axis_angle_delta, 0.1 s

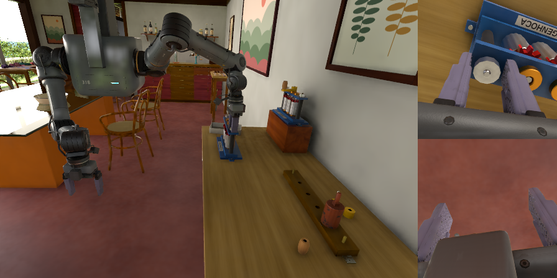R 461 42 783, 0 0 -100, 0 -100 0, 94. L 204 623 956, 0 0 -100, -99 -14 0, 37. Base. Camera 1138 466 1303, -92 4 -40, 3 100 4

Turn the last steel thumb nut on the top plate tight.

right position: 0.0 0.0 0.0
left position: 0.0 0.0 0.0; rotation: 0.00 0.00 1.00 25.5
base: 0.0 0.0 0.0
